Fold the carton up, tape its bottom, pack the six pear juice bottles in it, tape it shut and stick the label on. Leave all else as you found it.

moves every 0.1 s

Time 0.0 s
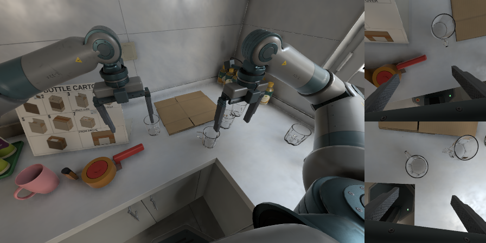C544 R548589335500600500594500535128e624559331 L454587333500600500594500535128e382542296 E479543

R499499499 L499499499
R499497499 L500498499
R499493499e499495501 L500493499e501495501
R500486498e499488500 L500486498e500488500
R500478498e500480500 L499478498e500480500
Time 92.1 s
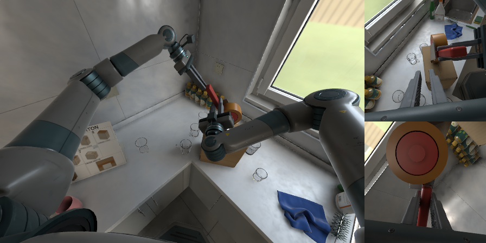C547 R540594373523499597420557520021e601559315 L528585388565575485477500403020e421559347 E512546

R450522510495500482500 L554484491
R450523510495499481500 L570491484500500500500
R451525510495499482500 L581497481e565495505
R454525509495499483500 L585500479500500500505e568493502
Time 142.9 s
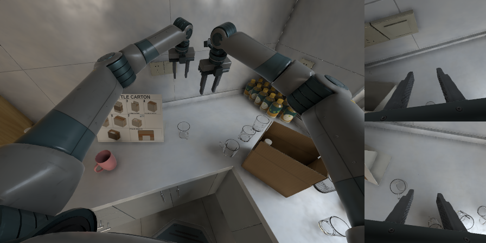C547 R533596393495598518596500527056e591551318 L498596433495595530599500515056e445548349 E512546

B494535578
B494536582
B494537584
B494537584
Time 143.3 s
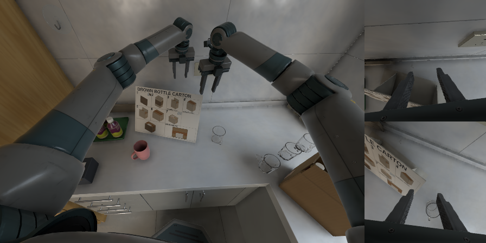C547 R533596393495598518596500527056e592551318 L498596433495595530599500515056e445548348 E512546

B493537582
B494535579
B494533576
B495531571
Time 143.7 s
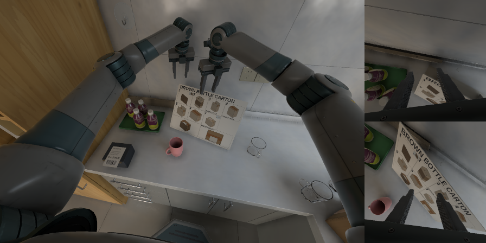C547 R533596393495598518596500527056e592551318 L498596433496595530599500515056e446548349 E512546

B496529564
B497525556
B497521547
B498516537
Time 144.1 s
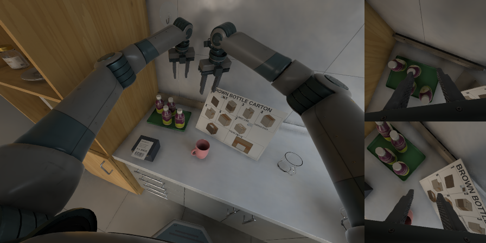C547 R534596393495598518596499527056e593551318 L498596433496595530599500515056e447548348 E512546

B499512527
B499507517
hold
hold
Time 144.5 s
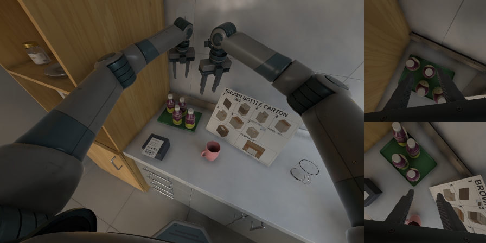C547 R534596393495598518596499527056e593551318 L498596433496595530599500515056e447548349 E512546

hold
hold
hold
R493507502 L493507501
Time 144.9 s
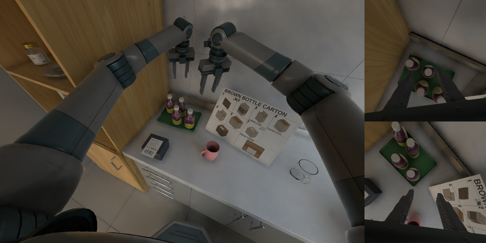C547 R533596393495598519596500527056e591551319 L498596433495595530599500515056e446548349 E512546

R487516505 L487516505
R475532511 L475532511
R464545517500501500500 L465546517500501500500
R456554520 L457555521
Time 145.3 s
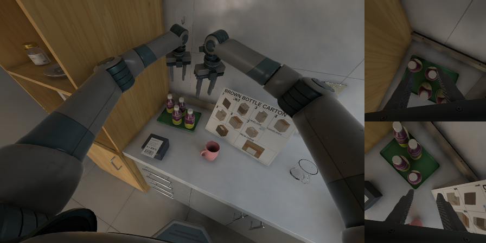C547 R527604396495598518596500527056e585555321 L492604436495595530599500515056e443552349 E512546

R455556521 L455557522
R462547517 L463547518
R473535512 L473534512
R485519506 L485519505
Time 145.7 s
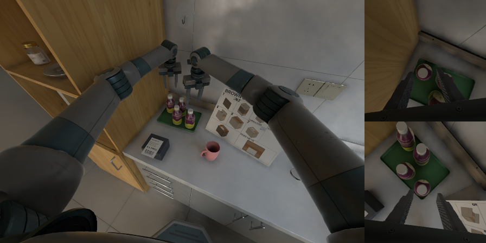C547 R516620402495598518596500526056e571562322 L481620443496595530599500514056e440560348 E512546

L493508501
hold
R500500499
hold
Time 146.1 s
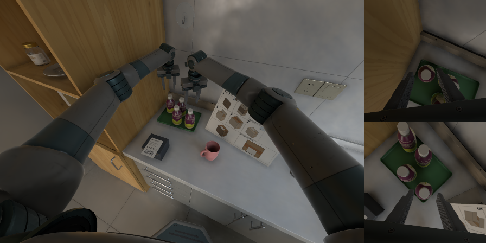C547 R513622403495598518596500526056e568563323 L478622444496595530599500514056e439561349 E512546

hold
hold
hold
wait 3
R501504498 L500504497
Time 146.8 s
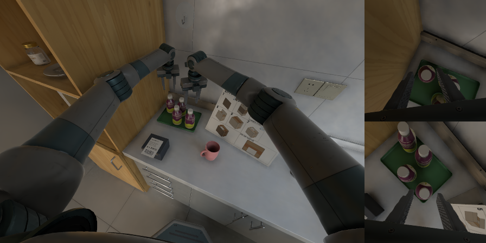C547 R513622403495598518596500526056e568564323 L478622444496595530599500514056e439561348 E512546

R501511498 L500510497
R501523497 L500522496
R501532498e496515498 L501531497
R501539497 L501538496
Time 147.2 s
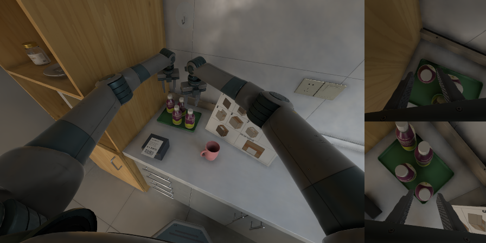C547 R513629403495598518596500526056e568567322 L478629444496595530599500514056e439565348 E512546

R501540497 L501540496e510519497
R501533497 L501533496e508514497
R501525497 L501524497e509511497
R501514498 L500513497e508507498
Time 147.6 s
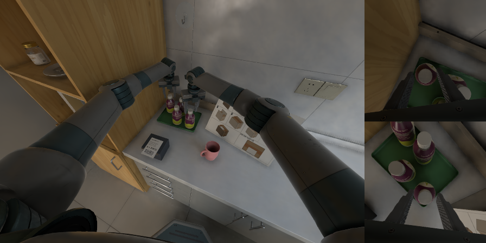C547 R513639403495598518596500526056e568572321 L478639443496595530599500514056e440569347 E512546

R501506498500500500460 L500506497501500500460
R501502498500500500460 L500501498500500500460
R501500498500500500460 L500499498500500500460
R501500498500500500490 L501499498500500500468
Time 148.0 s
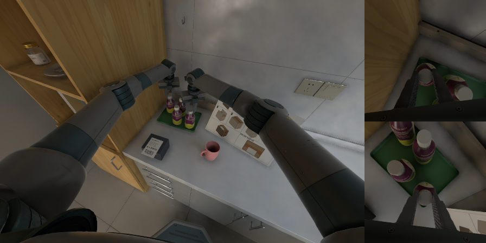C547 R514641403496598519597499526032e568573321 L478641443496595531599500514032e440571347 E512546

R501498498500500500490 L501497498
R501490498500500501490 L501488498
R501478498 L500474498
R501457499 L500450498
R501437498 L501427497
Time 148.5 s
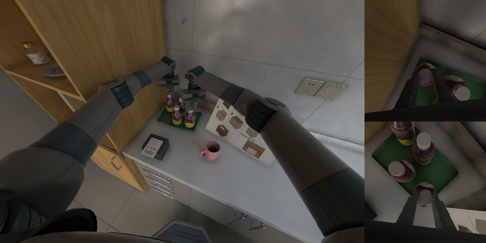C547 R514637402495598518597500526032e569571321 L478636443495595530599500514032e439568347 E512546

R500422497 L501412496
R501418497 L502407496e506452503
R502418497 L506414494500503500500e510454503
R505423494500499500500 L514426491500508500500e512458502
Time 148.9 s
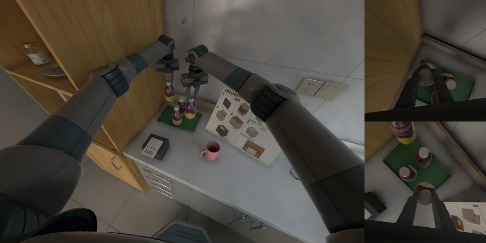C547 R514614402495598518596500526032e569559323 L479610443496595530599500514032e438555349 E512546

R517436485500495500500 L534444480498519500500
R530450474500491500500 L555458469497530500500
R545463463501486500500e561489490 L571469458497539500500
R555471455500483500500 L579473452497544500500
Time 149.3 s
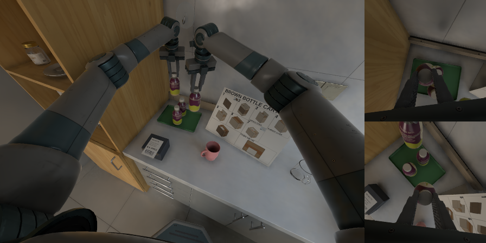C547 R520597397494598518594500533032e580551321 L492595436503596528599500488032e441547349 E512546

R560474451500482500500 L580475448497546500500
R561476449500481500500 L578475445497547499500
R560476448500481500500 L577476443498548499500e531492499
R561477448499481500500 L574476441499548499500e532491498
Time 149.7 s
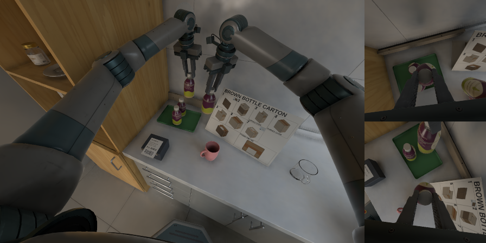C547 R538589383490598517586500551032e602551314 L515589420515597520582499443032e446546349 E512546

R561476448499481500500e566491464 L573476439500548499500e535491497
R561477448499480500500e564484460 L571476436500549499500e536492495
R561476448500480500500e561484457 L569476434500549498500e540493495
R560476448500480500500e557487455 L567476432500550498500e541492492
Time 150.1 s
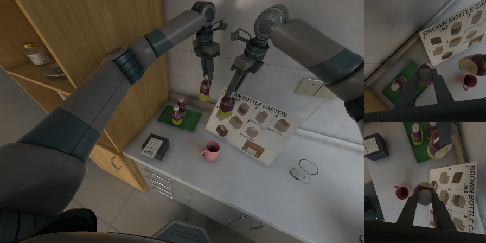C547 R556582367487598514574500567032e622547302 L537582401524597509543498410032e455543348 E512546

R560477448500481500500e555484451 L564477430501550497500
R560476449500481500500e551483449 L561477429501550497500
R558477450500481500500e546488450 L557477428501549497500
R555478452500482500500e540492452 L552479431501547496500
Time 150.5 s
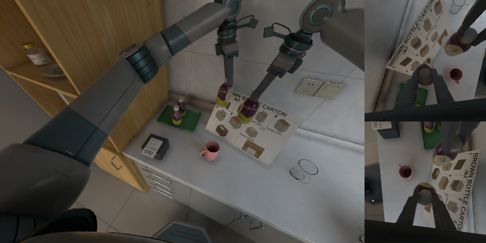C547 R575576352484598512559500581032e639542287 L557575381528596496491498400032e467540345 E512546

R545482461500485499500e531490459 L541483442501539496500
R533486471500489499500e522488468 L528487457501529497500
R518491482e513488479 L515491474500517498500
hold
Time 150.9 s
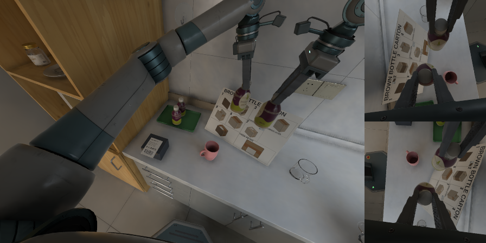C547 R586572343483598509548500588032e646539276 L568571366527595486456500410032e476539343 E512546

hold
hold
hold
hold
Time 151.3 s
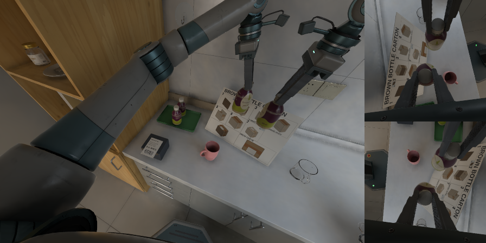C547 R588571342483598509547500588032e648538274 L569571364527595485454499411032e478538342 E512546

hold
R498497499 L497497498
R497496499 L496498499
hold
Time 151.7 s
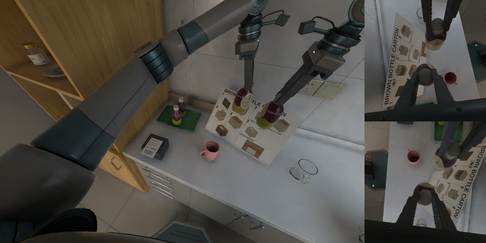C547 R588571342483598509547500588032e648538274 L569571364527595485454499411032e477538342 E512546

hold
hold
R498498498 L498497498
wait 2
B500499499
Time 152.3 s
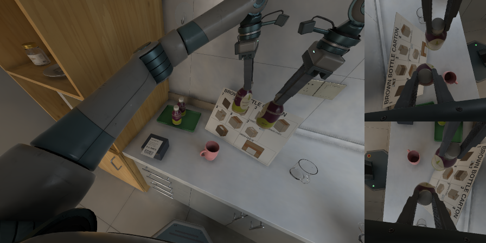C547 R587571342483598509547500588032e648538274 L568571365527595485454499411032e477539342 E512546

B500497492
B500493483
B499489472
R502497497500500501500 B499485463
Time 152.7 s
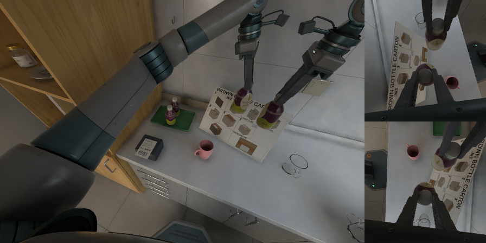C547 R588571341484598509547500588032e647538276 L569571364528595485454499411032e476538342 E512546

B499481453
R500497498 B499478445
B498475438
B497473432
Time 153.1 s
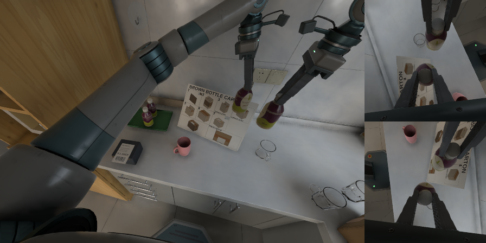C547 R588571341483598509547500588032e645538278 L569571364527595485454499411032e473538341 E512546

B497471426
B497469421
B497468417
B496467416
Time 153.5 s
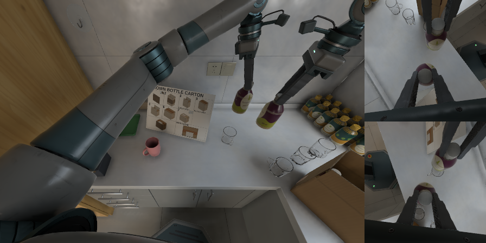C547 R587571341483598509547500588032e644538279 L568571364527595485454499411032e471538341 E512546

B496467415
B496466416
B497467417
B497469421
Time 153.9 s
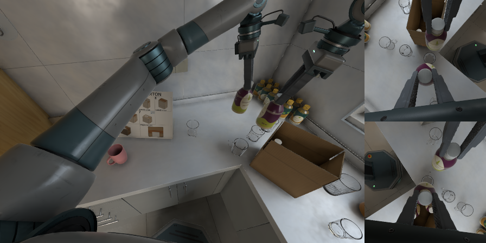C547 R587571341483598509547500588032e644538279 L568571364527595485454499411032e471538342 E512546

B497471425
B497473430
B498475436
B499478444
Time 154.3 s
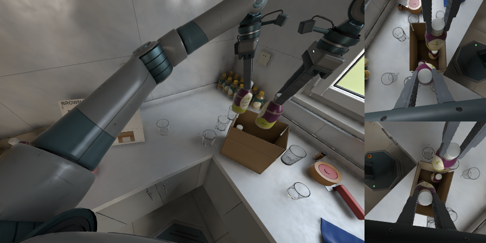C547 R587571342483598509547500588032e644538278 L568571364527595485454499411032e472539342 E512546

B499481453
B499485461
B499488471
B500492481
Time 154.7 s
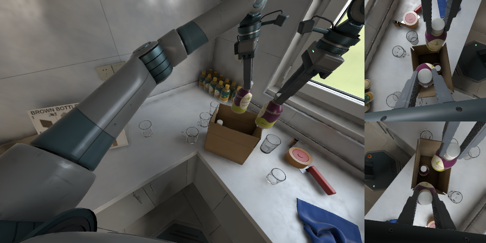C547 R587571342483598509547500588032e646538276 L568571365527595485454499411032e475539343 E512546

B500497491
hold
hold
hold
